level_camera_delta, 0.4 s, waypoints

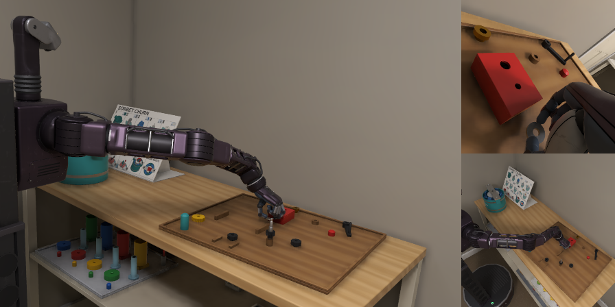R 165 521 1350, 0 100 0, 98 0 -17, 10, tips 15 22 91, 15 54 91, 5 37 55, -8 35 49, -17 32 45. Base. Camera 547, 2 22 97, 100 -7 0

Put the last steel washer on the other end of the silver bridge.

R368450563498452503490t500503498i500495498m500500500r500500500l500500500 B500500500
